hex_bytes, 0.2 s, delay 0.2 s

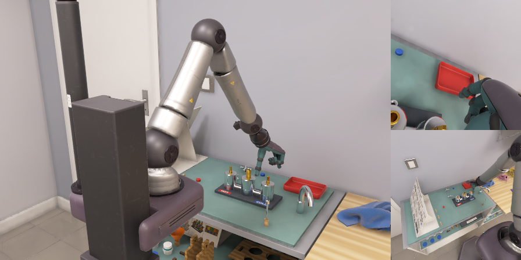R 271 573 1246, 0 100 0, 82 0 57, 72, tips 15 -12 123, 15 105 124, 6 44 75, -10 40 66, -21 40 59. Base. Camera 724, 0 32 95, 100 1 0

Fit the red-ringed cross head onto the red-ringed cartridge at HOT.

88E8517168048028397AD7FF8D481680071981A800800800800800800800800800800800800
